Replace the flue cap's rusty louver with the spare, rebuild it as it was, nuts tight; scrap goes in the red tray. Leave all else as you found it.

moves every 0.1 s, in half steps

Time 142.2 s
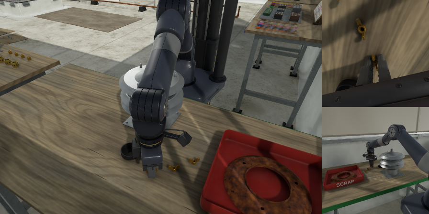C536 R493626342500600501513501401012e510537420

hold
hold
hold
R500480502
R499458504
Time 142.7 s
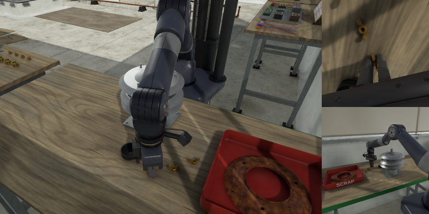C536 R493625342500600501513501401012e510537420

R498424509
R497398517500502500500
R492384534500506500500
R488388553502508500500
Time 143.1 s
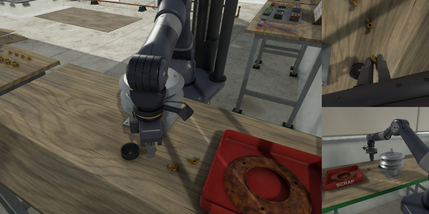C536 R492605346500600500511501401012e511529427

R483398570502512500500
R481406585500514500500
R478416598500516500500
R477428604502518500500
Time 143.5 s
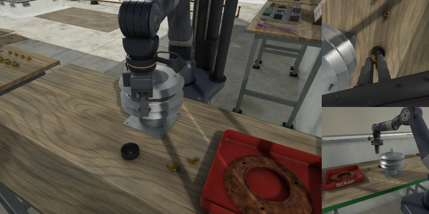C536 R488585363500600500501500400012e511515444

R475440604502518500500
R476448600500516500500
R482464577500512500500
R489478549502508500500
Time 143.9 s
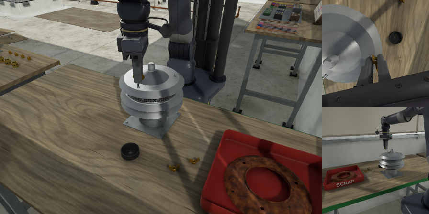C536 R484574383500600500489500401012e513506462

R494490522502504500500
hold
hold
hold
R500500502
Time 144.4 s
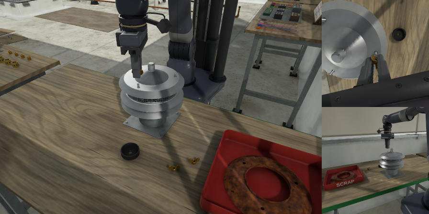C536 R483572385501600501487501401012e514505463

R500502502
R498512502
R498524500
R498526500
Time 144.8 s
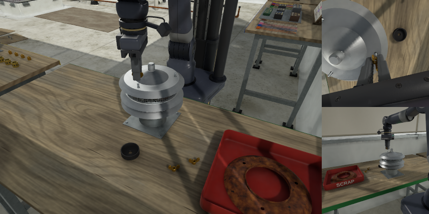C536 R483575385501600501487501401012e514505463

R498524502
R498520502
R498518502
R500510502
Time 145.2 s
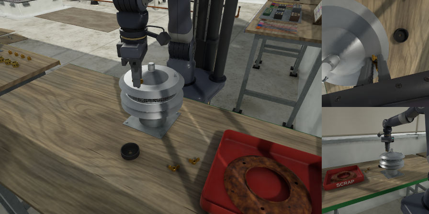C536 R483580385501600501487501401012e513505462

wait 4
R498500500
hold
hold
R498502500500546500500
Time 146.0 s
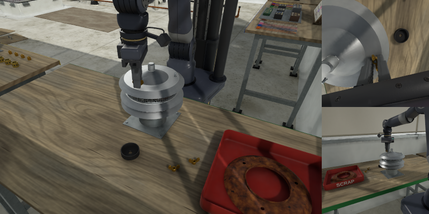C536 R483581385501600501484501401012e513505462

R498502500500584500500
R500500500500566500500
R500500500500528500526
hold
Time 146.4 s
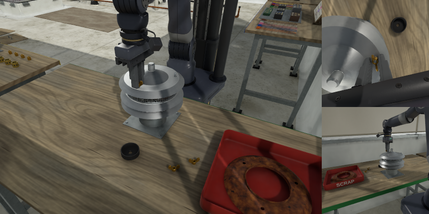C536 R483581385501600501448501415021e513505462

R502498498500500500500
R512496479500494500500
R519496462500488500500
R508500458500484500500
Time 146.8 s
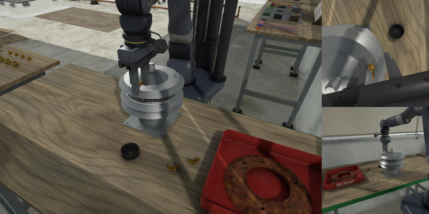C536 R485580379501600501453501412038e513507459

R489500463500484500500
R471498475498484500500
R457498490498484500500
R456498512498484500500
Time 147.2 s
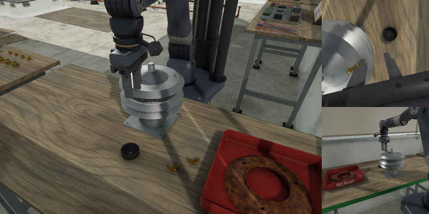C536 R479580375501600501464501407038e510510453

R463500529500484500500
R485498541500482500500
R508498543500484500500
R531498533500484500500
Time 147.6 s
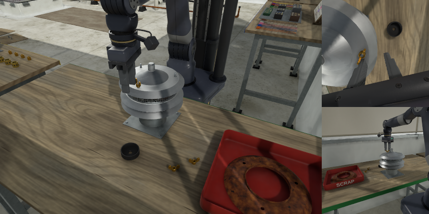C536 R478581382501600501476501403037e510507458

R544498520500484500500
R551500499500484500500
R549498481500484500500
R528500466500484500500
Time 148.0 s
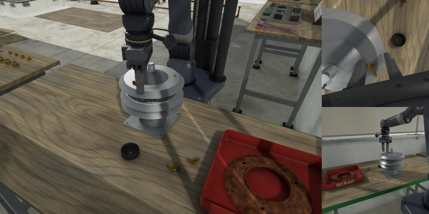C536 R487580381500600501488501401038e514506460

R507500460500484500500
R481498465500484500500
R465498476500484498500
R455500498500484498500
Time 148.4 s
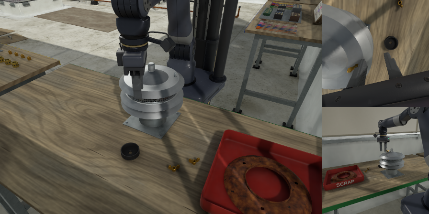C536 R483580374501600501500501400038e511509453

R456500516498484500500
R472498534498484500500
R492498542500484500500
R516498542500484502500
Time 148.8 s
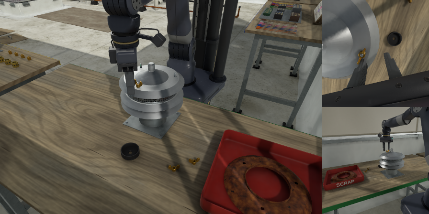C536 R479581381501600501512500401037e510508457

R535498536500484502500
R550498517502484500500
R552498496502484500500
R541500478500484500500
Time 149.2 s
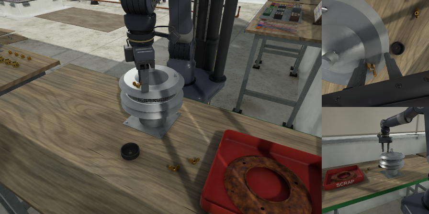C536 R488580383500600501524501403038e514506461

R522498465500484498500
R495500462500484498500
R475500464500484500500
R460500481500484500500
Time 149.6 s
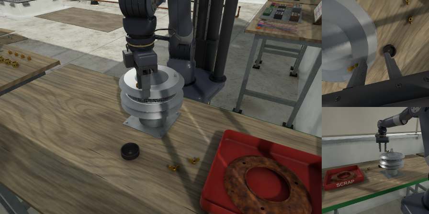C536 R487581375500600502536502407038e513508455

R455498498498484500500
R464498523498484500500
R479498539500484500500
R501500547500484500500
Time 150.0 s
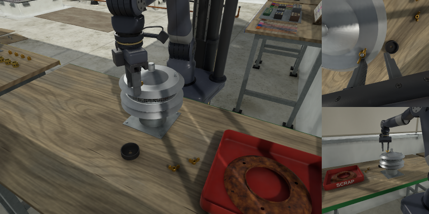C536 R481581380501600501547501411037e511508456

R521500545500484500500
R541498533500484500500
R550498515500484500500
R546498493500484500500
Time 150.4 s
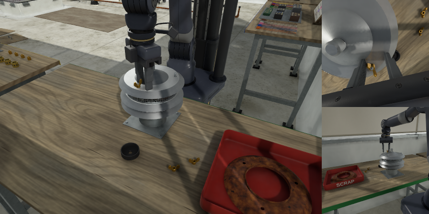C536 R489581385500600501557501418038e515505463

R532498476500484500500
R511498461500484500500
R490500459500484498500
R470500469500484498500
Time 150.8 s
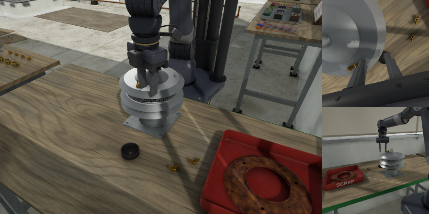C536 R490581377501600501567501425038e515507458

R459500485500484500500
R459498508500484500500
R468498526498484500500
R492498542498484500500
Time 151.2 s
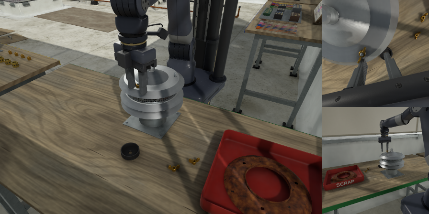C536 R483581379501600501575500434037e512508456

R511500549500486500500
R517498536500492500500
R514498520502498500484
R497502507
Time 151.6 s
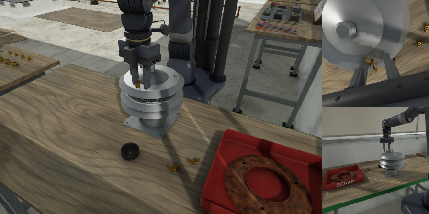C536 R485581385501600501578500438029e514505463

R482506503500500500500
R484504501
hold
hold
R500500502500500500478
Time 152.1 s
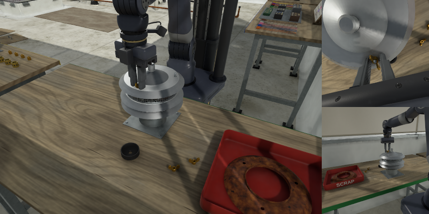C536 R483581385501600501579500438022e513505462

hold
hold
hold
hold
hold
